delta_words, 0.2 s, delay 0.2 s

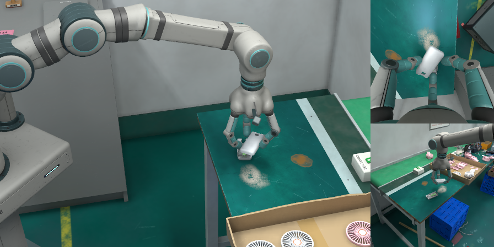R 145 1095 1330, -1 100 0, -89 0 46, 51, tips 0 -40 179, 31 18 178, -26 17 178. Camera 1201, -2 61 79, 100 3 0

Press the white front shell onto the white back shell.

R left 14 up 3 away 56 ccw 22 close 15t500506498i499498499m502493498
